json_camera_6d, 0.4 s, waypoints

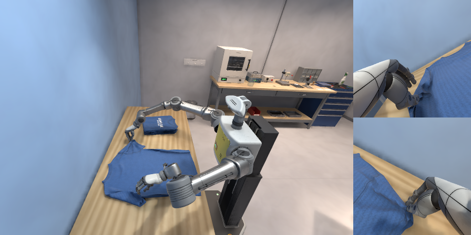R -413 200 1434, 1 93 37, -100 0 2, 0, tips 18 47 134, 26 58 137, 3 49 134, -11 49 130. L -215 446 986, -53 81 27, 77 32 56, 28, tips 15 -29 134, 25 -73 135, 6 -73 135, -11 -73 131. Base. Camera 963, 7 -86 -50
{"right": {"position": [-0.413, 0.200, 1.434], "rotation": [-0.021, 0.373, -0.928, -1.000, 0.004, 0.024], "gripper": 0.000, "thumb": [0.018, 0.047, 0.134], "index": [0.026, 0.058, 0.137], "middle": [0.003, 0.049, 0.134], "ring": [-0.011, 0.049, 0.130]}, "left": {"position": [-0.215, 0.446, 0.986], "rotation": [-0.366, -0.501, 0.784, 0.766, 0.316, 0.559], "gripper": 0.028, "thumb": [0.015, -0.029, 0.134], "index": [0.025, -0.073, 0.135], "middle": [0.006, -0.073, 0.135], "ring": [-0.011, -0.073, 0.131]}, "base": [0.000, 0.000, 0.000]}

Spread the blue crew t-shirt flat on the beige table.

{"right": {"position": [-0.413, 0.200, 1.434], "rotation": [-0.021, 0.372, -0.928, -1.000, 0.004, 0.024], "gripper": 0.000, "thumb": [0.022, 0.077, 0.118], "index": [0.020, 0.034, 0.126], "middle": [0.005, 0.042, 0.130], "ring": [-0.011, 0.052, 0.131]}, "left": {"position": [-0.226, 0.467, 1.011], "rotation": [-0.179, -0.504, 0.845, 0.720, 0.518, 0.461], "gripper": 0.028, "thumb": [0.015, -0.029, 0.134], "index": [0.025, -0.072, 0.135], "middle": [0.006, -0.073, 0.135], "ring": [-0.011, -0.073, 0.131]}, "base": [0.000, 0.000, 0.000]}
